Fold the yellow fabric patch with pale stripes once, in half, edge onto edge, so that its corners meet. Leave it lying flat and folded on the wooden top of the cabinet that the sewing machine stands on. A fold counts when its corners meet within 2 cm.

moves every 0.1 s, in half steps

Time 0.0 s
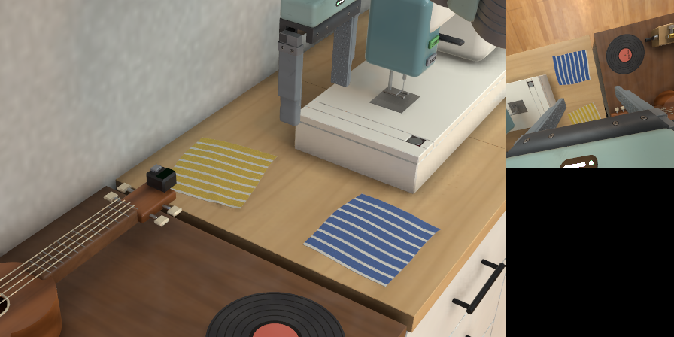C534 R521632481500600500442500418110e547565434

hold
R500502500
R500512500e500512500
R500524500e500524500
R500536500e500538500
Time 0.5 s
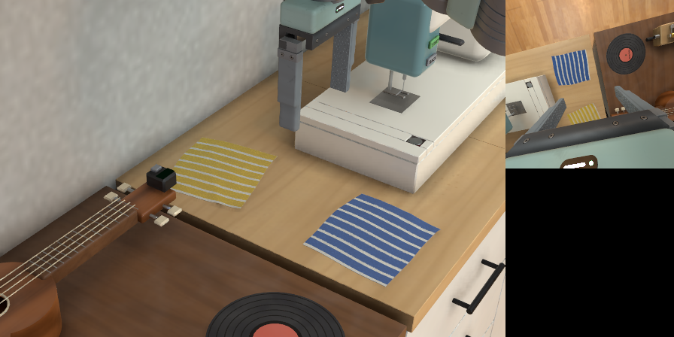C534 R521635481500600500442500418110e547568434

R500544500e502544500
R500554500e502550500
R500556500e502552500
R500548500e500548500
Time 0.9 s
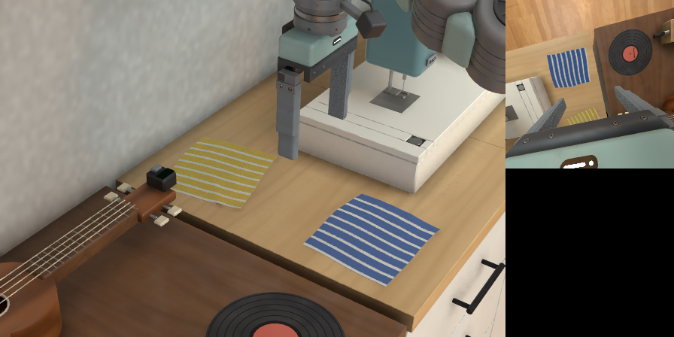C534 R521646482500600500442500419110e547578435

R500544500e500546500
R500544500e500544500
R500548498e500546498
R500544500e500546500
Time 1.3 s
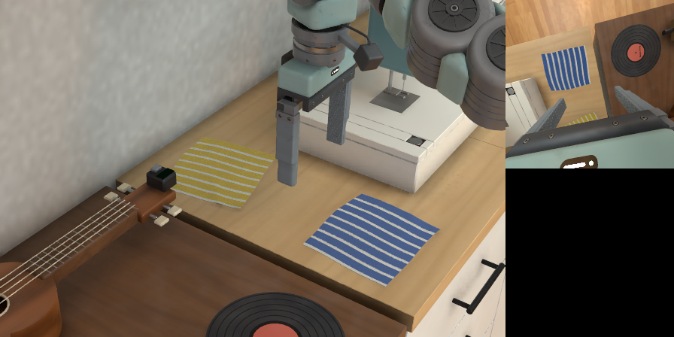C534 R521656481500600500442500418110e547588435

R500544500e500546500
R500544500e500546500
R500546498e500546500
R500546500e500546500
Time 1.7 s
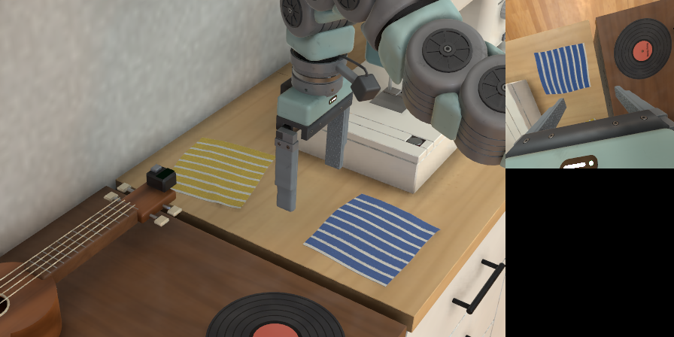C534 R521666481500600500442500418110e547598434

R500544500e500546500
R500538500e498542500
R500528500e498532500
R500514500e498516502
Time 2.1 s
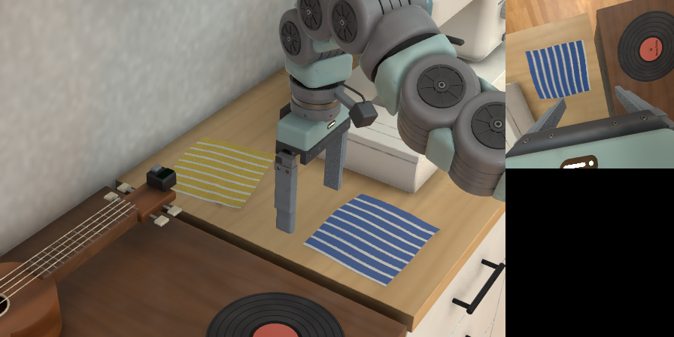C534 R521674481500600500442500418110e547607434

Re500506498
hold
hold
hold
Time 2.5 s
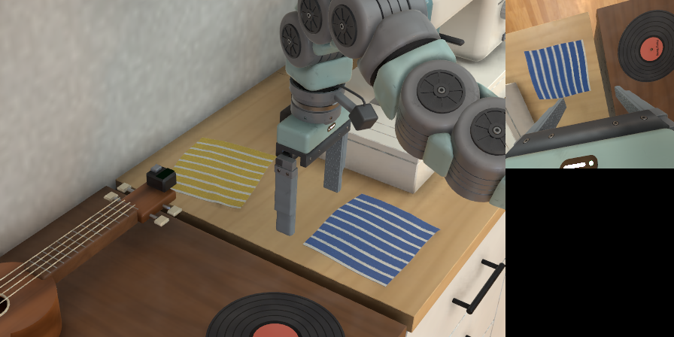C534 R521674481500600500442500418110e547608434

hold
R477506535502496502460
R455510569505492507460
R448510586505490509460e508518594
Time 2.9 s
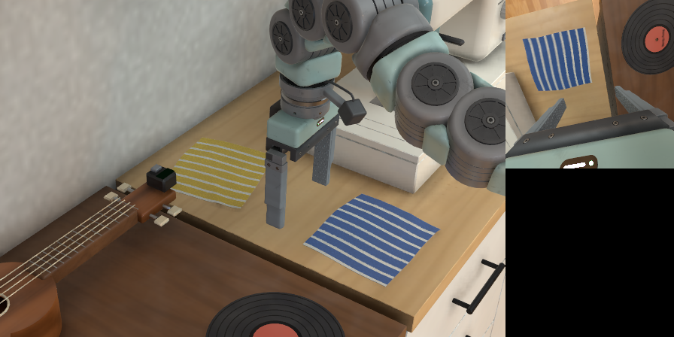C534 R516675489498600502444501417110e547608442

R449512578503490510500
R450508586505490511500
R450510584507490511460
R455512583505490511460
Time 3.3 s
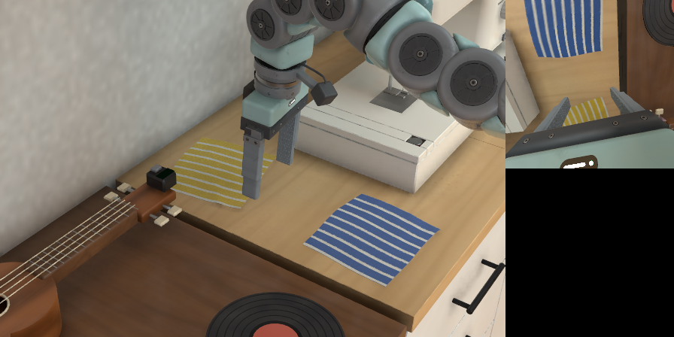C534 R506678506493600505450501413086e550608465

R455510583504490513460
R463508578505492511463
R470506559503494510500
R479504540503494508500
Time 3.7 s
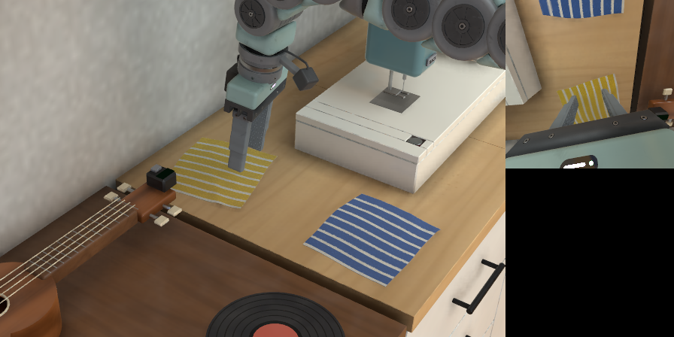C534 R498680522487599507455500411050e552600485

R489504525
R492502513
hold
hold
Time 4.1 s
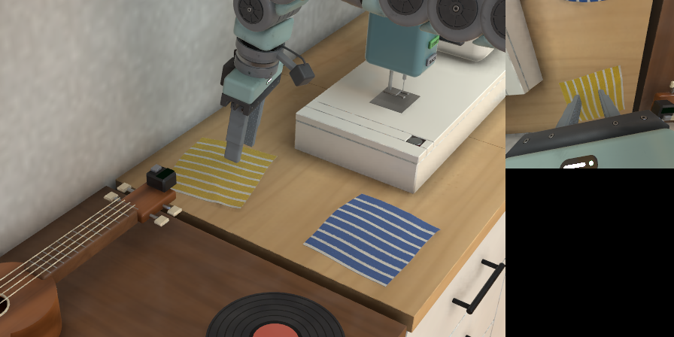C534 R496680526485599507457500410040e551597488

hold
R497528492500498500500
R494552483500496502500
R496548485
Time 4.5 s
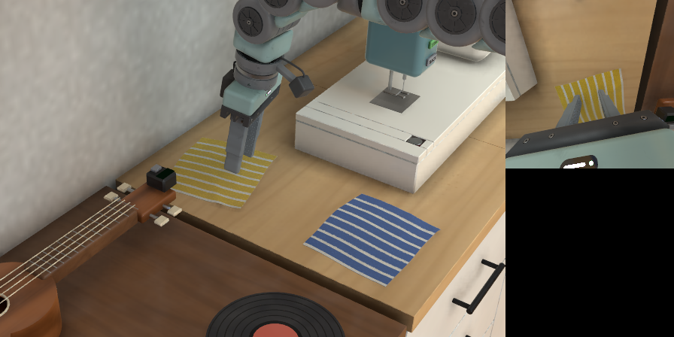C534 R496686524484599507458500409040e551600487

R498530498
R498516502
R498512500
R500508500
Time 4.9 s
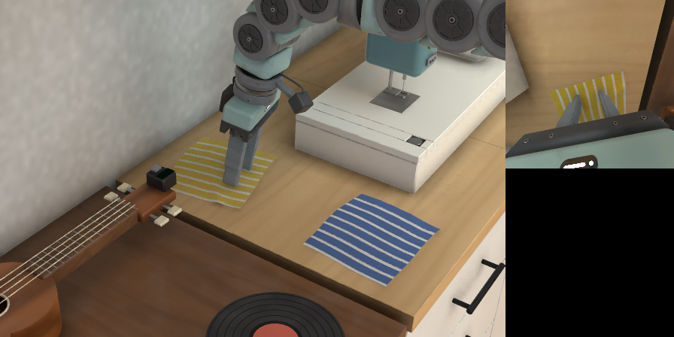C534 R495690524484598507459500409040e550602487

R502510498
R502512498
R502512498500500500500
hold
hold
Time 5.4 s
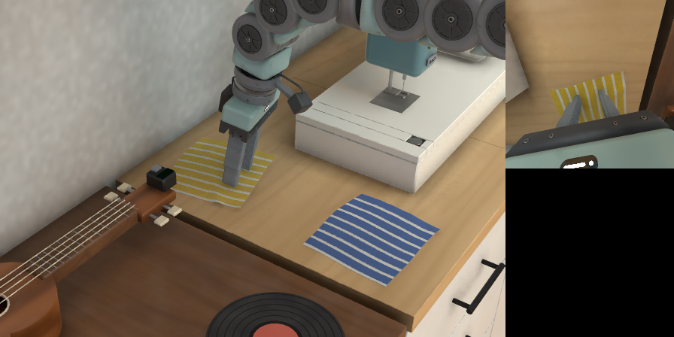C534 R495690524484598507459500409040e550602487

R509510493
R518508486498500498500e513510492
R531508478497500494500e516508488
R540508473497500492500e520510485
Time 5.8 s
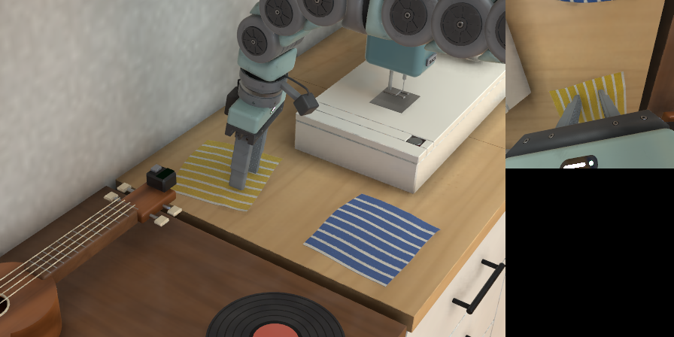C534 R499690521486599506459500409040e552603485

R549508468495500489500e520512485
R553510467494500487500e516510486
R553510467492500485500e510508489
R551508468492500485500
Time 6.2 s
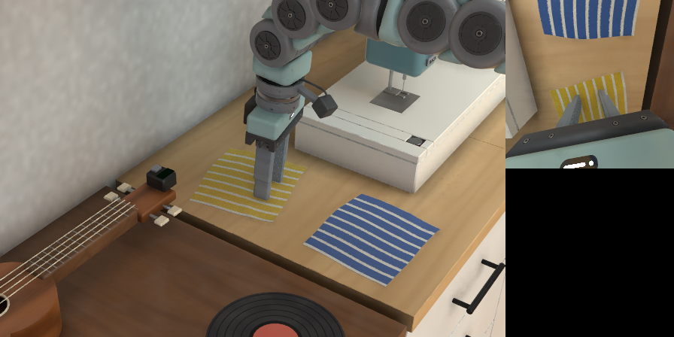C534 R509690515495600502459500409040e556605481

R540508475496500487500
R531506480497500492500
R518492488
R507476493498500498492
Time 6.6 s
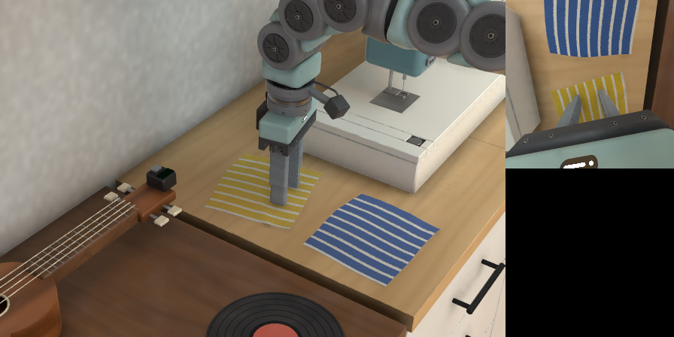C534 R514689511499600500459500409040e558605479

R482458483500500500494
R464454467
R452460451
R445470446
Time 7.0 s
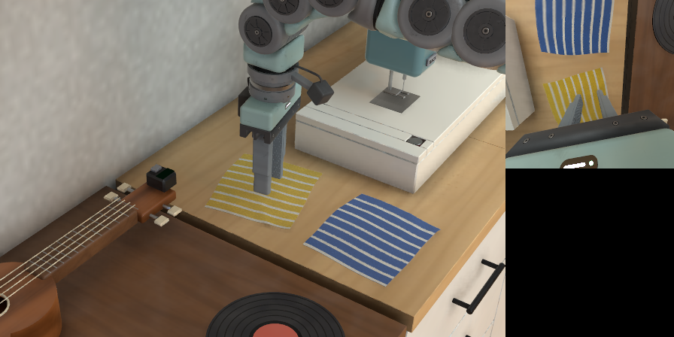C534 R506680504499600501459500409034e554600475

R456482454498500498500
R470490468
R482496485
R491500493
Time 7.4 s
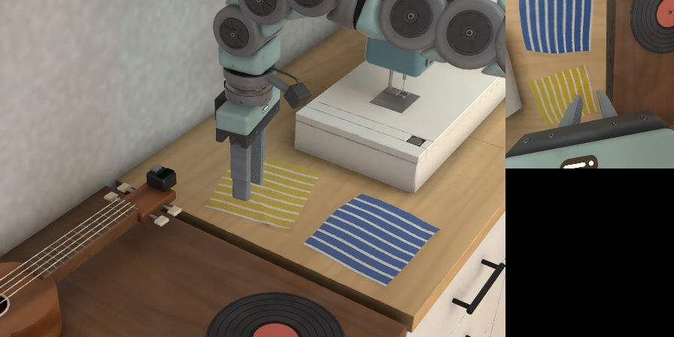C534 R499678498500600500459500409034e548599471

hold
hold
hold
hold
R503534508500500500488
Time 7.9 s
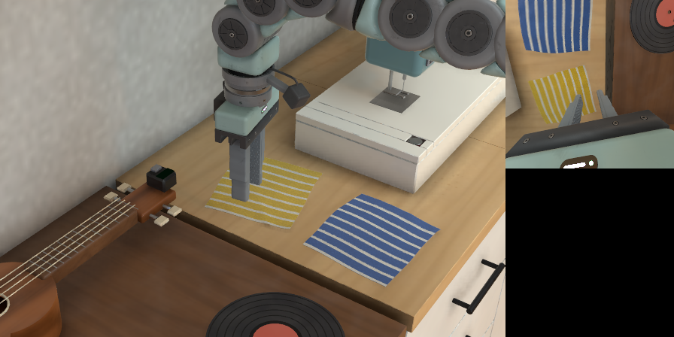C534 R499679498500600500459500409034e547599471

R506562515
R507556511
R499532504
R498518502
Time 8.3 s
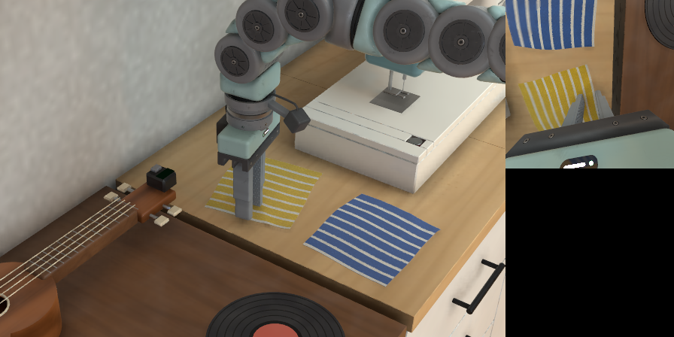C534 R500689499500600500459500409022e547603473

R500512502
R500508502
R498506500
hold
hold
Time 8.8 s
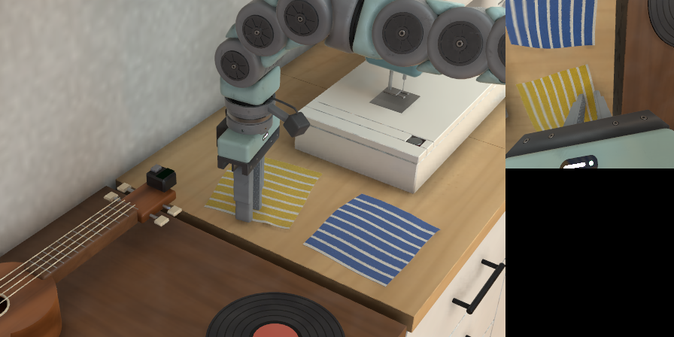C534 R500690499500600500459500409022e547604474

hold
R500506498502500500490
R500508498502500500490
R500508498500500500490
hold
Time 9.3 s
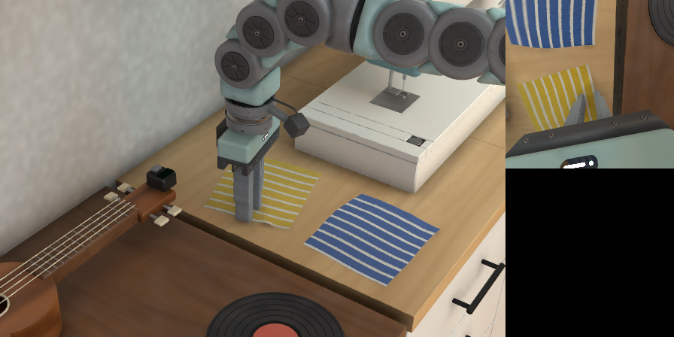C534 R500690499500600500459500409019e547604473

R502508500500500500491
R504508499500500500494
R502508498500500500495
R502508498
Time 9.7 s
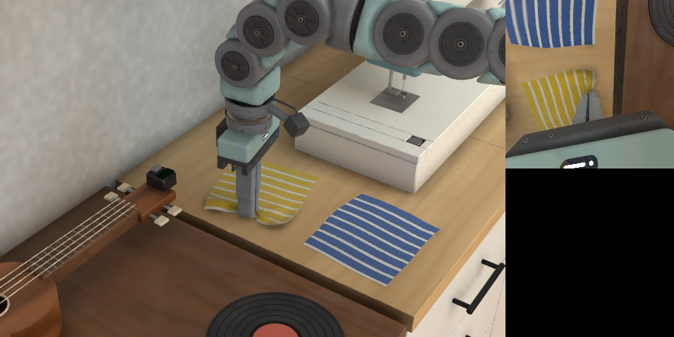C534 R500690500500600500459500409002e547604473

hold
hold
R503486504
R507464511
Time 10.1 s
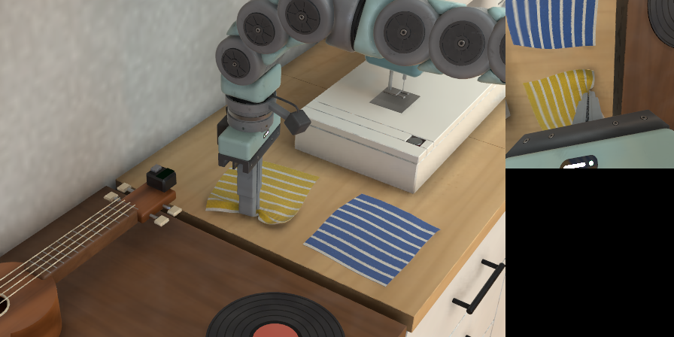C534 R500688500500600500459500409002e547604473

R508446527
R515442536
R522452549
R527470556e517462553
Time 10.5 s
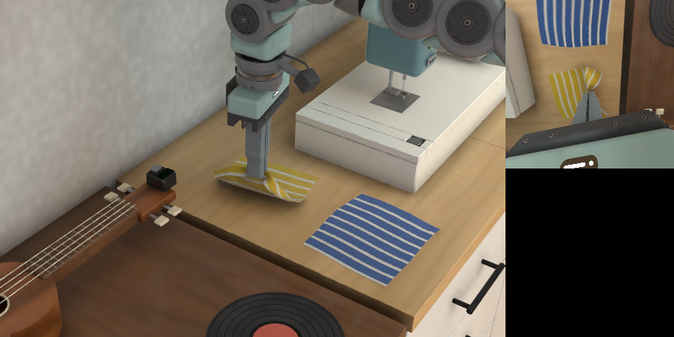C534 R504677509499600500459500409002e550598478

R530492561e520462559
R530506565e517474553
R524526550
R517538539
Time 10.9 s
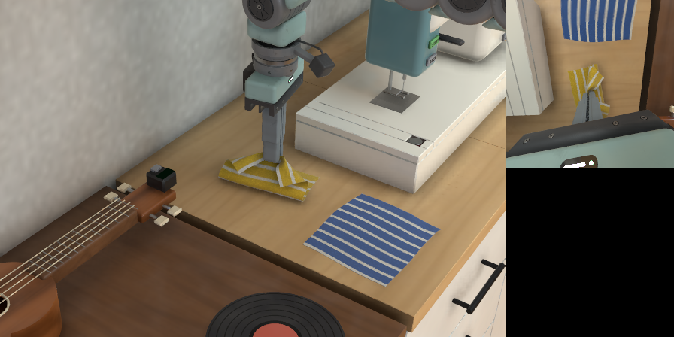C534 R509680521500600500459500409002e553593489

R511544524
R507540511
R501530504
R497518504
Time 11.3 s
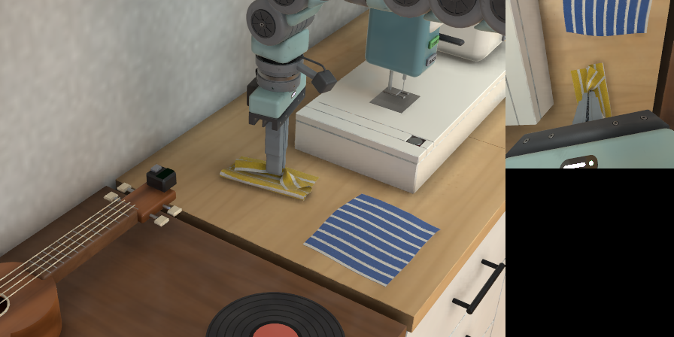C534 R511687524500600500459500409002e552596491

hold
R500502498
hold
hold
hold
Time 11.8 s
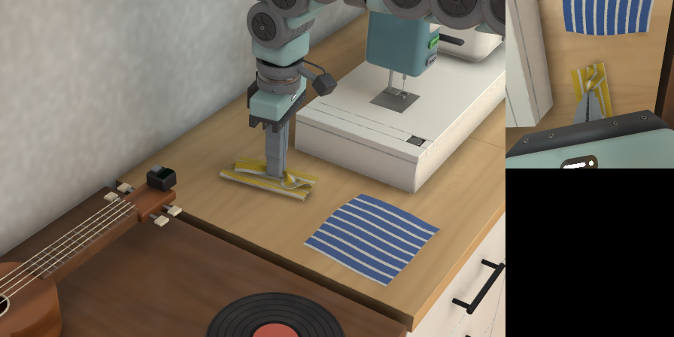C534 R511688524500600500459500409002e552596491

R500500500500500500512
hold
hold
hold
hold
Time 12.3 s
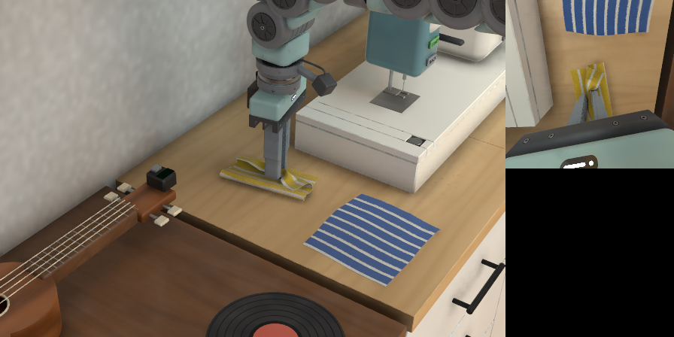C534 R511688523500600500459500409014e552596491

hold
R500496500500500500516
R500480500
R500460502500500500511
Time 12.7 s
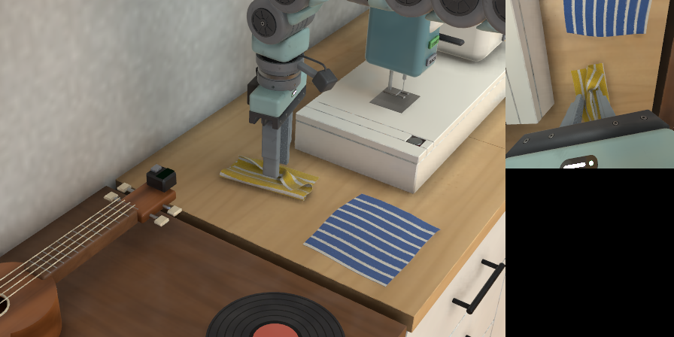C534 R511685523500600500459500409033e553595491

R500448502
R500450500
R502470498
hold
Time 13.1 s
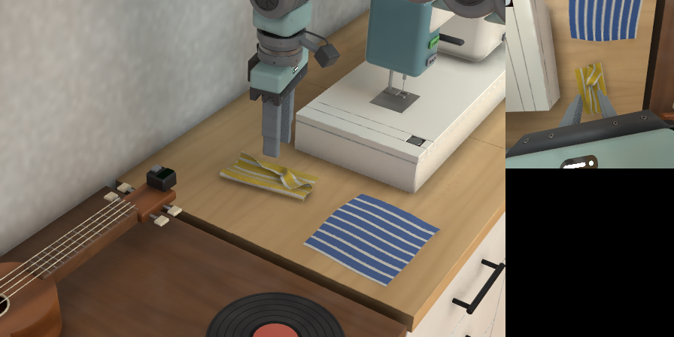C534 R511677524500600500459500409034e554591491

hold
hold
R500500500
hold
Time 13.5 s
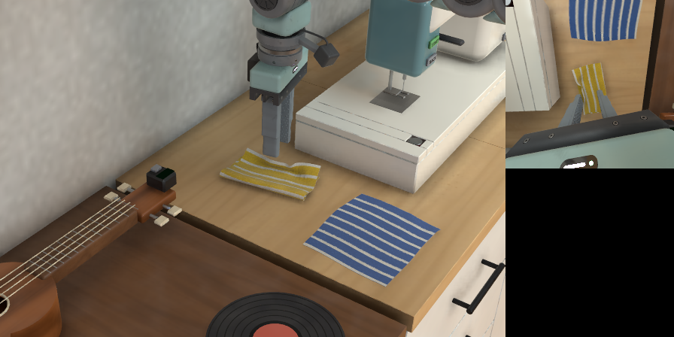C534 R511677524500600500459500409034e554591491

hold
hold
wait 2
R505478495500500500540
R512458487500500500540
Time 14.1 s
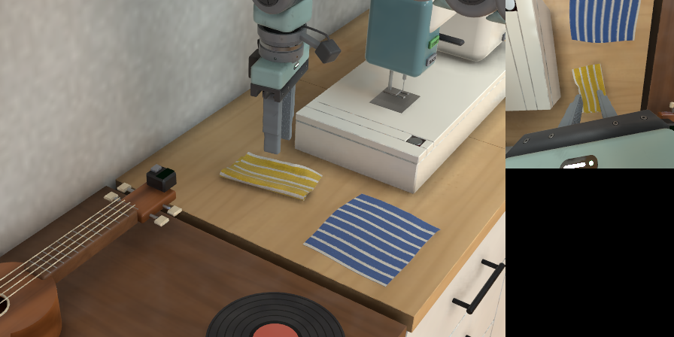C534 R511673523499600501459500409034e555590491

R519452480500500500540e533456496
R526458473500500500540e540450501
R531470476498500498540
R526482473498500498540
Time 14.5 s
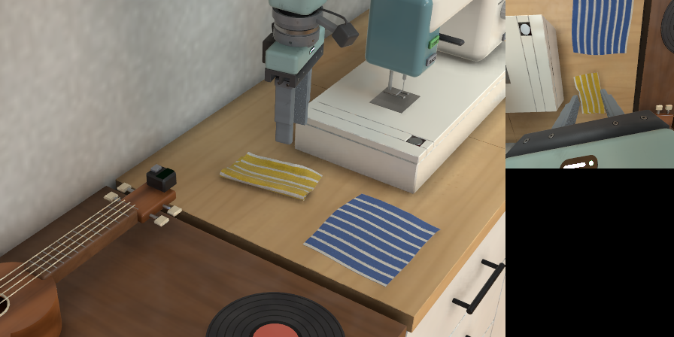C534 R516666518500600501459501409053e562583489

R514492484
R505498495498500500500
hold
hold
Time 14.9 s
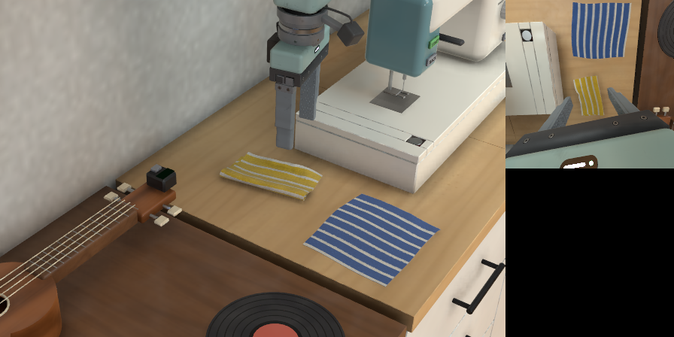C534 R517665516500600500459500409080e564582488

hold
hold
hold
hold
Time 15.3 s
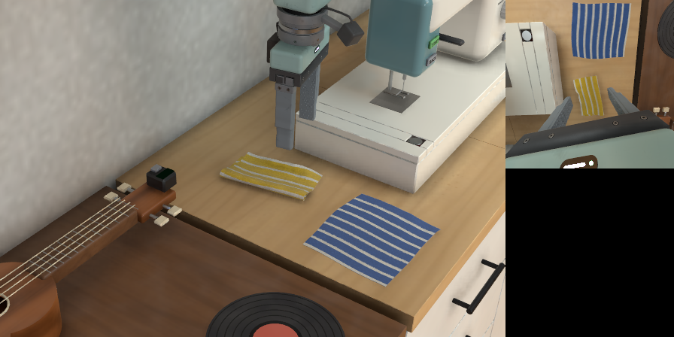C534 R517665516500600500459500409080e564582488

hold
hold
hold
hold
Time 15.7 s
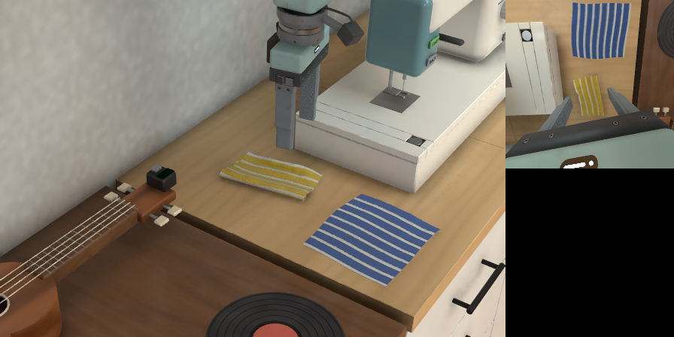C534 R517665516500600500459500409080e564582488

done
